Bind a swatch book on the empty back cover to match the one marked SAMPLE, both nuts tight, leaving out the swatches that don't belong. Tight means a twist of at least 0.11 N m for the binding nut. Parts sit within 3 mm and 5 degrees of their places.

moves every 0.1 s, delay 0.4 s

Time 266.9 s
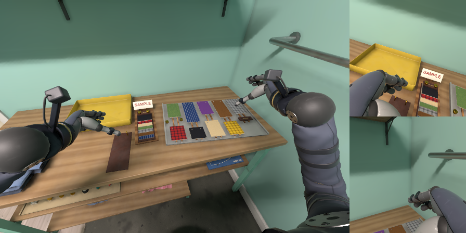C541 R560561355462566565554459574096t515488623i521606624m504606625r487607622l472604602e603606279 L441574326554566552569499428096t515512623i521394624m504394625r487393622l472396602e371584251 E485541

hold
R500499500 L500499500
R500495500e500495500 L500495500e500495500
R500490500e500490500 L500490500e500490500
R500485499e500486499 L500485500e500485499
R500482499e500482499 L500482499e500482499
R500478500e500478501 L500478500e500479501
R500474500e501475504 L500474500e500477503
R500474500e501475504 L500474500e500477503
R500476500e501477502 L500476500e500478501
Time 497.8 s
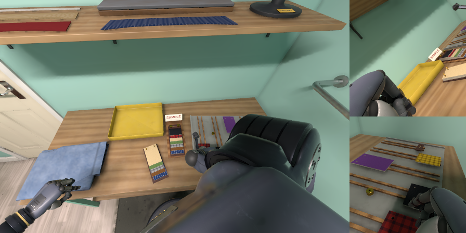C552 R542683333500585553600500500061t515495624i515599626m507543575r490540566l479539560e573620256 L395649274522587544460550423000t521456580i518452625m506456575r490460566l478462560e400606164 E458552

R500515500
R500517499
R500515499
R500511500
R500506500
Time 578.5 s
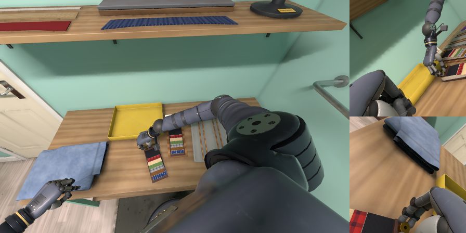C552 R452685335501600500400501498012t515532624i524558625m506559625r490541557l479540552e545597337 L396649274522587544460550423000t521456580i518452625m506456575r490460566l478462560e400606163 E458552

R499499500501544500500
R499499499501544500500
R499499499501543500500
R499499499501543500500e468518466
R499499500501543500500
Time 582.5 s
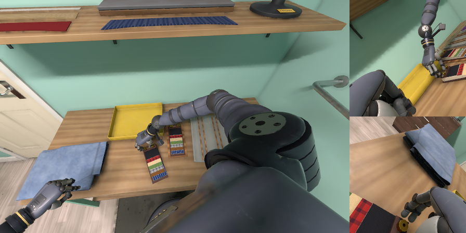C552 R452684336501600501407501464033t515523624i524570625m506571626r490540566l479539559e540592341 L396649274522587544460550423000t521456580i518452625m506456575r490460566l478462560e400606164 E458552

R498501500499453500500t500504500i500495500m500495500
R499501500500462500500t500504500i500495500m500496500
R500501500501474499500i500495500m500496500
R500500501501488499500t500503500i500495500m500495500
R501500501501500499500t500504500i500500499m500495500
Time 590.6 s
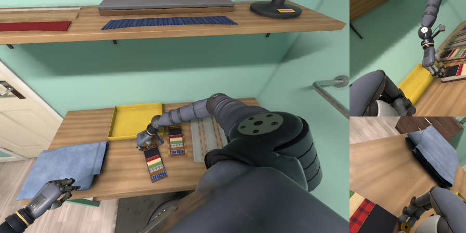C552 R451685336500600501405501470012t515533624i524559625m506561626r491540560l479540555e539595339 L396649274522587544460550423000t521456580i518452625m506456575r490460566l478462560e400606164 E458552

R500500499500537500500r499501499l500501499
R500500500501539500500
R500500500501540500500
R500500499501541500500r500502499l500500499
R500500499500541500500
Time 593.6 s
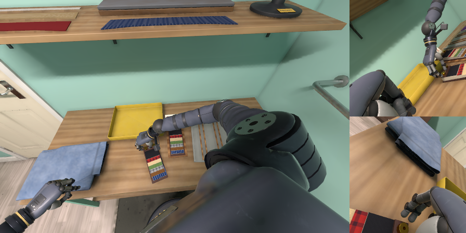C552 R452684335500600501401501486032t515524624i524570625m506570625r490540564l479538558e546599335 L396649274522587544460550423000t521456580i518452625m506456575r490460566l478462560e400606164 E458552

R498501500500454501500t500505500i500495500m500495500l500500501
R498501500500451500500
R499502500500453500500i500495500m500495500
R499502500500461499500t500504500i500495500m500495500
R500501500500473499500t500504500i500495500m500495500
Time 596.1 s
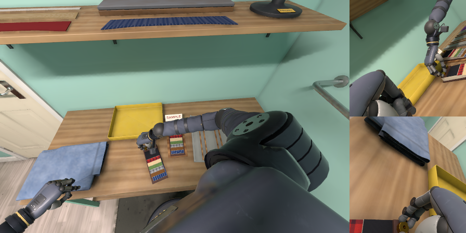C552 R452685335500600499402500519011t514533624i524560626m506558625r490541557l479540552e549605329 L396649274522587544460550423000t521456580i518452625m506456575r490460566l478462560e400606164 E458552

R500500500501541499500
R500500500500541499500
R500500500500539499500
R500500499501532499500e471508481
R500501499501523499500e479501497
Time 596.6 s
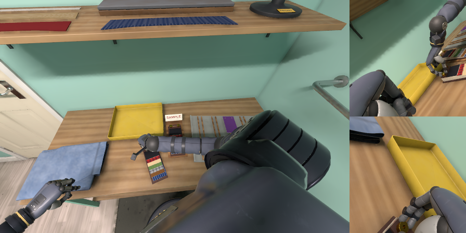C552 R451685335499600500440500580011t515533624i524560626m506558625r490542556l478542551e547622306 L396649274522587544460550423000t521456580i518452625m506456575r490460566l478462560e400606164 E458552

R500500500500512499500
Rt503510497i499492497m500496498r500501499
Rt503508498i499493498m500497499
R500500500500500499500
Rt503509498
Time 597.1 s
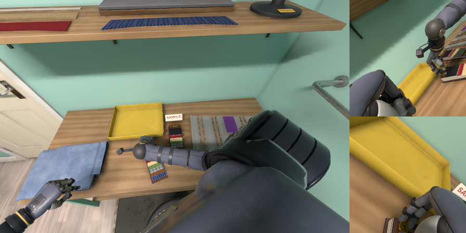C552 R451685335499600501492499600011t515533624i524560626m506558625r490542556l478542551e534628294 L396649274522587544460550423000t521456580i518452625m506456575r490460566l478462560e400606164 E458552

R500500499t502506499i499495499m500498499
Rt501502500i500499500m500499500
R499499498500497500500t500499500i500501500m500501500
R499499498500488500500t500498500i500502500m500502500
R499499499500477500500t500496499i500503499m500503499
R501498500500464500500t500495499i500505499m500505499r500500501e531488530
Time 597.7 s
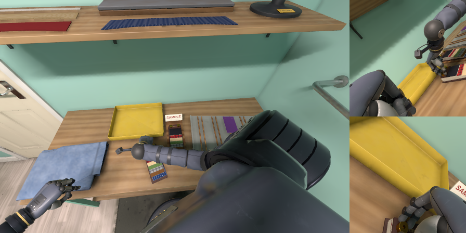C552 R451685335500600500493500600012t515532624i525560626m506558625r490543556l478542551e533628294 L396649274522587544460550423000t521456580i518452625m506456575r490460566l478462560e400606164 E458552

R501498501500455500500t500493500i499509499m500511500r500499502l500500503
R501498502499450500500i499507500r500498506l500499503
R501498501499449500500m500505501r500499504l501498506
R500497500499450501500r500498506l500499503e514462553
R500497500499453501500r500499505
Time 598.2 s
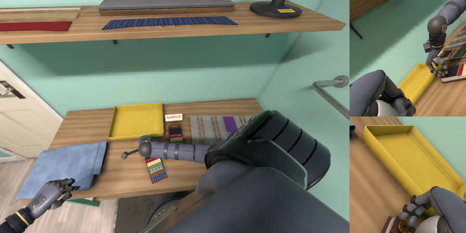C552 R451684334501600501454500589022t515527624i525565625m506564624r490543556l478542551e541626300 L396649274522587544460550423000t521456580i518452625m506456575r490460566l478462560e400606164 E458552

R501498502499460500500i500499500r500499503l500500502
R501499502499466500500r500500502
R501500502499469500500
R500500503499470500500
R500500503499470500500l500499501
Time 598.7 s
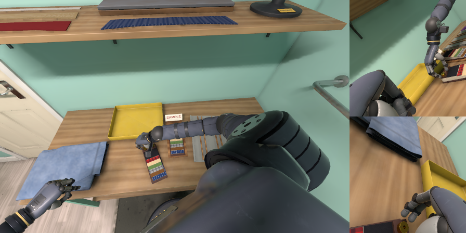C552 R451683334501600501402500520033t515523624i524571625m506571625r490540565l478540556e550609325 L396649274522587544460550423000t521456580i518452625m506456575r490460566l478462560e400606164 E458552

R499500501499470500500
R499501500500467501500
R499501500500459501500l501500501
R499501500499453500500t500505500i500495500m500495500
R498501500499450500500
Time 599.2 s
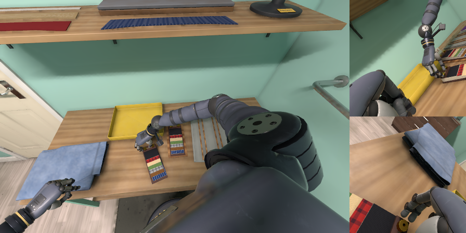C552 R452684335501600501407501464033t515523624i524570625m506571625r490540566l478539559e541596339 L396649274522587544460550423000t521456580i518452625m506456575r490460566l478462560e400606164 E458552

R498502500500453500500t500505500i500494500m500495500
R499501500501462499500t500504500i500494500m500495500
R500501500501475499500t500504500i500494500m500495500
R501501500500488499500t500504500i500494500m500495500
R502501501500500499500t500504500i499499500m500494500
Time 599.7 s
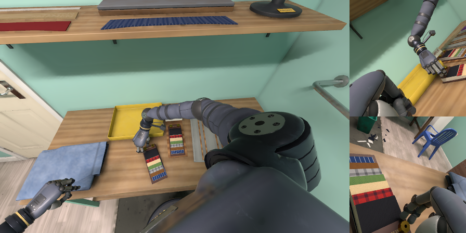C552 R451684335499600500460499408024t515527624i524566626m506566625r490540566l479539560e524598336 L396649274522587544460549423000t521456580i518452625m506456575r490460566l478462560e400606164 E458552

R501501501501511500500t500502500m500500499e512498505
R501501501501522500500t500504499i499496499m500497498l500500499
R502500501500533500500t500509497i499492497m500495497r500500497l500500497
R502500501500539500500t501512496i499490497m500492497
R501500501500542500500i499492497r500500497l501500497e542500506
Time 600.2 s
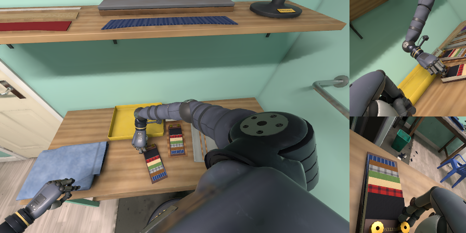C552 R451685335500600500486500401014t515532625i524561626m506561626r490540566l479539560e512598334 L396649274522587544460550423000t521456580i518452625m506456575r490460566l478462560e400606164 E458552

R501499500500542500500r500500497l501501498
R501500501500541501500t503511496i498494498r500500497l501501498
R501500500500539501500r500500497l500500498
R501499499500535501500
R500500499500530500500t503512497r500501497l500500498e516499498
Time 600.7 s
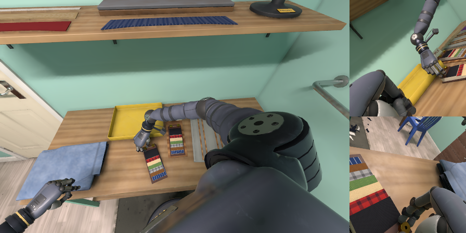C552 R451685335501600500430501428012t514533624i525558625m507561625r490540563l479539556e529598337 L396649274522587544460550423000t521456580i518452625m506456575r490460566l478462560e400606164 E458552

R500500498500528500500
R499499498500529501500
R499499498500530501500r499501498l500501498
R499500498500533500500
R500500499500538500500
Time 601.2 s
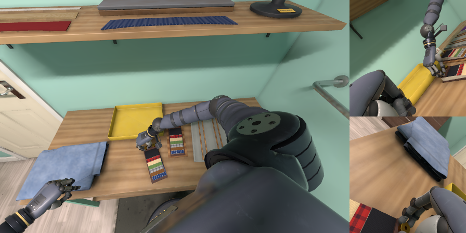C552 R451685335501600500401501484010t515533624i524557625m507559625r490541558l479540553e542597338 L396649274522587544460550423000t521456580i518452625m506456575r490460566l478462560e400606164 E458552

R500500499501541500500r500502499l500501499
R500500499501542499500
R500500499500543499500
R500500499500543500500e478525461
R500500499501542500500
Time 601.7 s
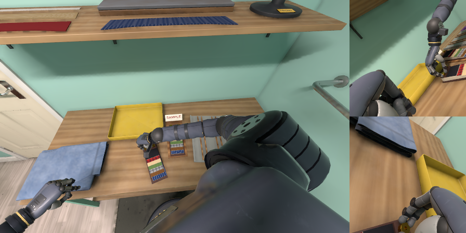C552 R451685334500600499410500543012t515532624i524558625m507560625r490542556l479541551e550610324 L396649274522587544460550423000t521456580i518452625m506456575r490460566l478462560e400606164 E458552

R500500499501542499500
R500500499500538499500
R500500498500530499500
R500500499500519499500e481503491
hold
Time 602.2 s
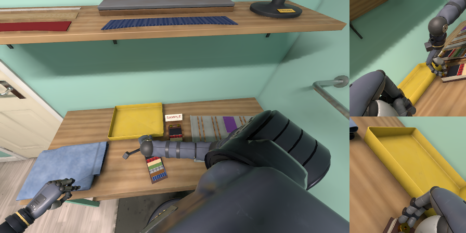C552 R451685335499600500465499594012t515532624i524558625m507560625r490543555l478542551e542625303 L396649274522587544460549423000t521456580i518452625m506456575r490460566l478462560e400606164 E458552

hold
R501500499
hold
Rt501506498i499497499m500497499
R501500499t500499500i500499500m500499500
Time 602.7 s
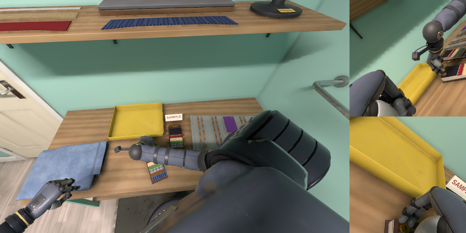C552 R451685334500600501502499600012t515532624i524558625m507560625r490543555l478542551e530628294 L396649274522587544460550423000t521456580i518452625m506456575r490460566l478462560e400606164 E458552

R502499499500494500500t500498500i500501500m500501500
R501498499500484500500t500497500i500502500m500503500
R501498499500471500500t500496500i500503500m500504500
R501498500499458500500t500493500i500509499m500508499r500499502l500499501
R501498501499450500500i500510499m500507499r500498506l500498505e538478542
R501497501500448500500i499507500m500505500r500499504l500499504
R501498501500448500500r500497504l501498504
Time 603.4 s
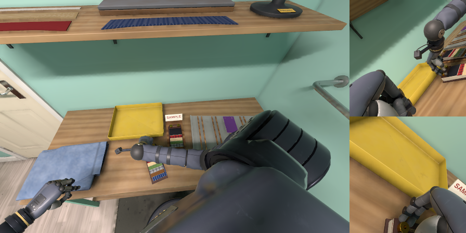C552 R451685334500600501492499600017t515530624i524561626m507562626r490543555l478542551e534628295 L396649274522587544460550423000t521456580i518452625m506456575r490460566l478462560e400606164 E458552

R500498500499447501500r500499505l501499504e512459555
R500497501499452501500i500499500l501499504
R501498503499462501500r500501503
R500499502499468501500r500500502
R500500502499470500500l500500501
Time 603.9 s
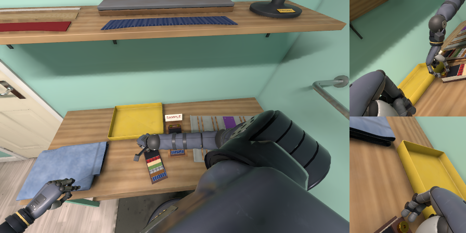C552 R451684334501600501418501558032t515524624i523571625m507571625r490541560l478540555e549617315 L396649274522587544460550423000t521456580i518452625m506456575r490460566l478462560e400606164 E458552

R500500503499471500500
R499500503500472500500
R499500502500472500500
R499500501500468500500
R499500500499460500500
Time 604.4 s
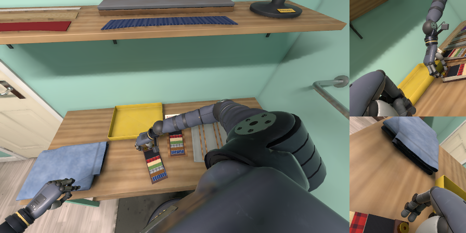C552 R452684334500600501400501490032t515523624i523570626m507571625r490540566l479539559e545598337 L396649274522587544460550423000t521456580i518452625m506456575r490460566l478462560e400606164 E458552

R499501500499454500500t500504500i500495500m500495500
R498501500500450500500
R498501500500452500500t500504500i500494500m500495500
R499501500500461500500t500504500i500494500m500495500
R500501500500472499500i500494500m500495500
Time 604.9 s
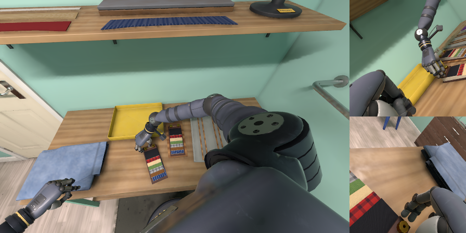C552 R452684335501600501423501437032t515523624i523570626m507571625r490540566l479539560e534596339 L395649274522587544460550423000t521456580i518452625m506456575r490460566l478462560e400606164 E458552

R501501501501486499500t499503500i500494500m500495500
R501501501501499499500t499504500i500499500m500494500
R501500501500511500500
R501500501500522500500t500499500i500498499m500499499e523499508
R501501501500533500500t501505499i499494499m499497498r500500499l500500499
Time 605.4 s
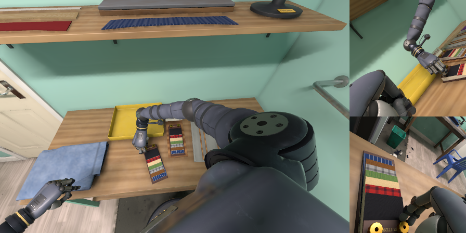C552 R451685335499600500486500401018t516529624i524562626m507563626r490540566l479539560e513597334 L396649274522587544460550423000t521456580i518452625m506456575r490460566l478462560e401606164 E458552

R501500501500540500500t502510497i499492498m499495497r500500497l501500498
R501500500500543500500t502513496i498491497m499493497l501500497
R501500501500543501500r500500497
R501500500500540501500t502512497r500500497l501500497e532493505
R501500500501537500500i499493498r500500497
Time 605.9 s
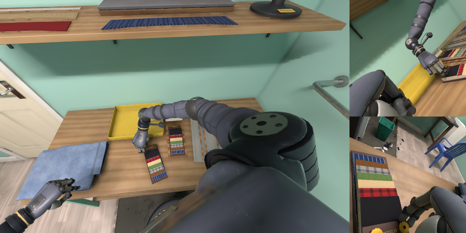C552 R451685335500600500462500408015t514531624i524560626m506560625r490540566l479539560e521597336 L396649274522587544460550423000t521456580i518452625m506456575r490460566l478462560e400606164 E458552

R500500499501533500500m500494498r500500497l500500498e518494503
R500500499500529501500r500500497l500500498
R500500498499527501500
R500500498499528500500r500501498l500501498
R500500498500530500500
